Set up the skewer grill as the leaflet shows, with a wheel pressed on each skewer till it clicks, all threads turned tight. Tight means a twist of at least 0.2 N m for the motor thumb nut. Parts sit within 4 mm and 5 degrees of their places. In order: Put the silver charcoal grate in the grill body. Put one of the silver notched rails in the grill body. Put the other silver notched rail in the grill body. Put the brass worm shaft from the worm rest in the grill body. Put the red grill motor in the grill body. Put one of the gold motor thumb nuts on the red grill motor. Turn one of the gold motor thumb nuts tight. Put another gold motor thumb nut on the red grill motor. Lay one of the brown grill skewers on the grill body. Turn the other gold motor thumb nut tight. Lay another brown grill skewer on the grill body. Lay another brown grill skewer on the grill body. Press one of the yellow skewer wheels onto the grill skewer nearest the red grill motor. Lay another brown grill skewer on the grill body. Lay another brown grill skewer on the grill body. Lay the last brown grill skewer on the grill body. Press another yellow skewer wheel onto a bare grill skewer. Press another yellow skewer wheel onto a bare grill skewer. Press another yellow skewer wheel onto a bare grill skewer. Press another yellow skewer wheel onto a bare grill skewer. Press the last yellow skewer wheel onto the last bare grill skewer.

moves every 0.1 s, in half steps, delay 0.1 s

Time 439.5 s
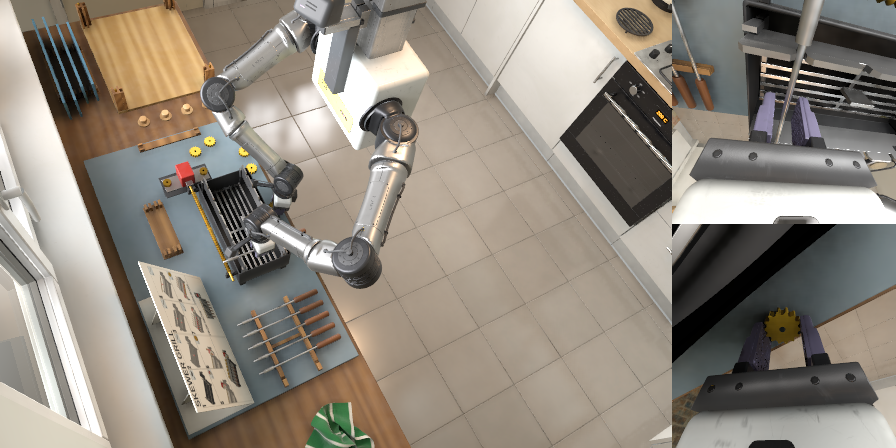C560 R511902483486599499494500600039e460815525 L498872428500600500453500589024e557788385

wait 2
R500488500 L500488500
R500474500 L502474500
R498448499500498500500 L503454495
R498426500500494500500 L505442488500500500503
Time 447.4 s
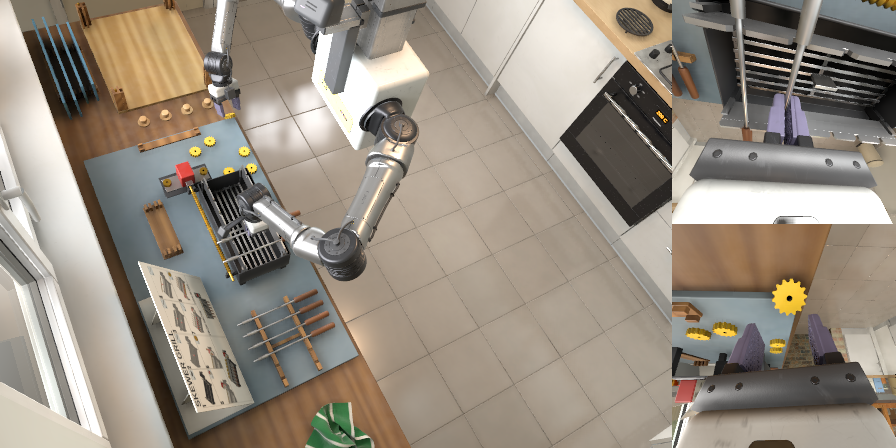C560 R463892574522591464579505562056e466794647 L493864440500600500454500589005e547785388

R495514538497526488500
R495514528498520492500
R498512515499512496500
R499510504
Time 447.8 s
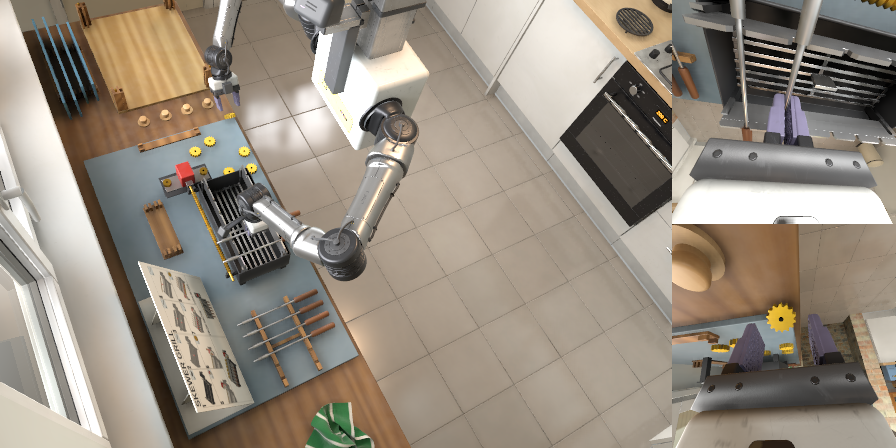C560 R462895582521588458589500546056e471793651 L493864440500600500454500589005e547785388

R500506500
hold
hold
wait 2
R498506499 L500500498
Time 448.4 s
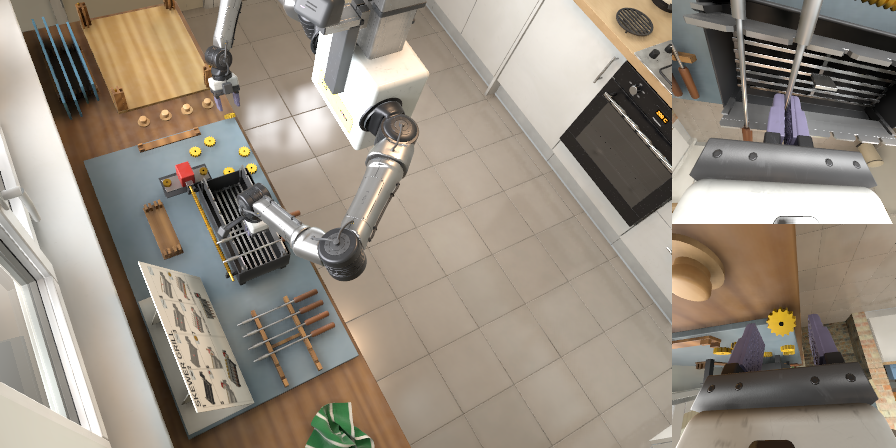C560 R462896582521588458589500546056e470793651 L493864440500600500454500589005e547785388

R497512497 L498502499
R499522494 L498508499
R500528492 L498516500
R501530489 L500522500
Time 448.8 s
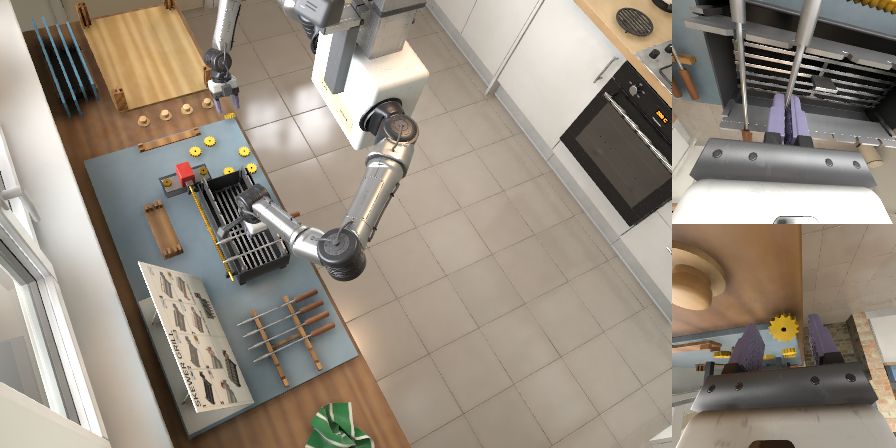C560 R461899581522588458589500546056e469795649 L492865439500600500453500589005e547785388

R501526489500500498460 L500526500
R504518493500500498460 L500526500
R501510496500500500460 L500522500500500500519
R501504498500498502460 L500514500
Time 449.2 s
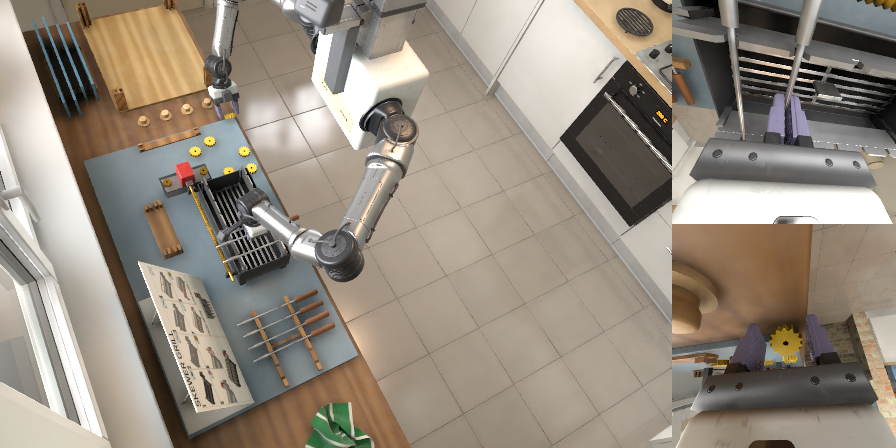C560 R462904579522588458589500546047e466798646 L492870439500600500454500589005e546788389

R502502500500500500460 L500508500
R504502501500500500490
R504502501500500500490
R504502499500500500490
